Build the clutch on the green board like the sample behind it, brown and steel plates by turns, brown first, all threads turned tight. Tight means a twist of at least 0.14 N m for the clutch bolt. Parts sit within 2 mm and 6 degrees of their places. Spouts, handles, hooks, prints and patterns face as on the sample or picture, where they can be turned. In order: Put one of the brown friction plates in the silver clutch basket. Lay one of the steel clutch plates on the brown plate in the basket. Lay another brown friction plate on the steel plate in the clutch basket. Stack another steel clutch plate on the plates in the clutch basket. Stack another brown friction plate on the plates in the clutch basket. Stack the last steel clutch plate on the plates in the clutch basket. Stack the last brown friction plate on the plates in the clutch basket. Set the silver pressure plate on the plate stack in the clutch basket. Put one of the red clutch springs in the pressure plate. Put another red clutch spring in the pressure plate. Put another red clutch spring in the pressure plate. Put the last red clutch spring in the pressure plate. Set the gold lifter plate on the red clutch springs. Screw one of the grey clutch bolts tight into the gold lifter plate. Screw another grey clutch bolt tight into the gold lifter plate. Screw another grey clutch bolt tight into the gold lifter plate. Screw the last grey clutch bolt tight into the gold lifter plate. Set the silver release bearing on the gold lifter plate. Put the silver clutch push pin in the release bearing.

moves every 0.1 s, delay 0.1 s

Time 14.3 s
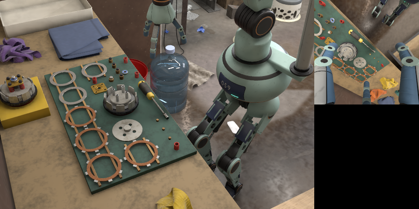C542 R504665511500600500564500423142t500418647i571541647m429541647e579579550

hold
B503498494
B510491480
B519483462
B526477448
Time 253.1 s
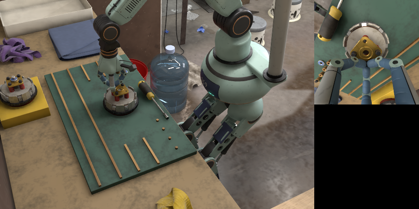C542 R459712507500600500413500451005t500490632i509505633m491505632e522597538

R499501500500555500500
R499500500500556500500
R499500500500556500500
R499500500500555501500
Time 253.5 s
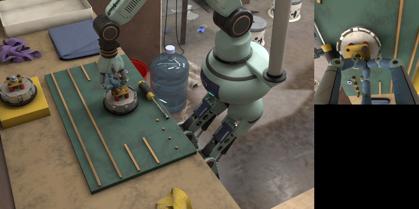C542 R459712507501600500405501531005t500490632i509505633m491505632e522597538

R499500500500556501500
R499500500500555500500
R499500501500555500500
R500500500501556500500
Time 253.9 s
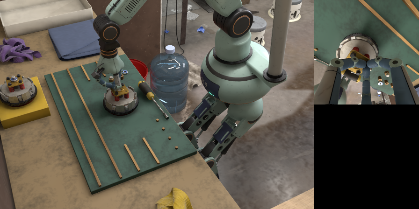C542 R459712507500600500458501591005t500490632i509505633m491505632e522597538

R500500500501555500500
R500500500500552500500
R500500500500533500500
hold
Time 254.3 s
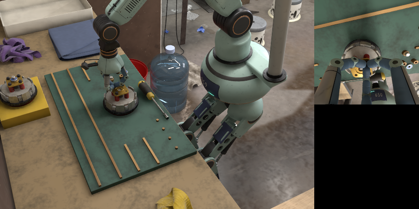C542 R459712507500600500533500594005t500490632i509505633m491505632e522597538

hold
hold
R500500500500499500500t500504498i495497496m506498496
R500500500500496500500t500501500i499500500m501500500
R500500500500485500500t500498500i502501500m498501500
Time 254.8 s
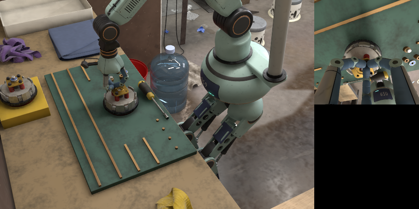C542 R459712507501600500537500593005t500490632i509505633m491505632e522597538

R500500501500472500500t500495500i504502500m496502500
R500501501500459500500
R500501500499450500500i503502500
R500500499499446500500i502501500m499501500
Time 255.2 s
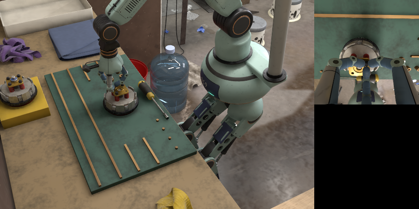C542 R459712507500600500498500600011t500486632i512507633m488506632e522597538

R500499500500445500500
R500500500500445500500m500501500
R500500500500445500500
R500500500500445500500
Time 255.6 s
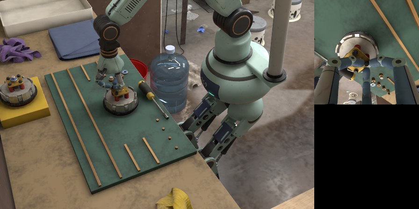C542 R459712507500600500425500567014t500485632i513508633m487507632e522597538

R500500500500445500500
R500500500500445500500
R500500500500444499500
R500500500500444499500
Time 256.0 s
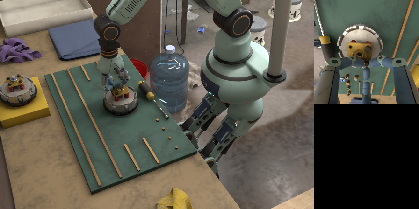C542 R459712507500600500400500491014t500485632i513508633m487508632e522597538

R499500500500445500500
R500500500499444500500
R500500500499445500500
R500500500500445500500
